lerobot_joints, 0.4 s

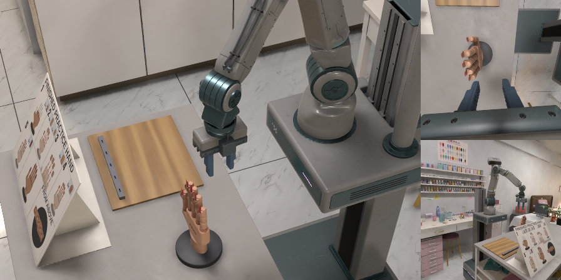R joints 19 10 45 123 -9 49 116, 410 143 301, 1 1 -100, -100 -9 -1, 40. Torso joints 602. Base. Camera 796 1143 1470, -24 -66 -71, -93 35 -1
{"j1.pos": 19.2, "j2.pos": 10.1, "j3.pos": 45.0, "j4.pos": 123.4, "j5.pos": -9.3, "j6.pos": 49.2, "j7.pos": 116.1, "grip.pos": 37, "t1.pos": 601.7, "forward.pos": 0.0, "left.pos": 0.0, "turn_left.pos": 0.0}

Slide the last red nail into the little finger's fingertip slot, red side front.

{"j1.pos": 19.7, "j2.pos": 9.3, "j3.pos": 45.1, "j4.pos": 123.9, "j5.pos": -8.5, "j6.pos": 49.4, "j7.pos": 115.3, "grip.pos": 37, "t1.pos": 601.7, "forward.pos": -0.1, "left.pos": 0.0, "turn_left.pos": 0.0}
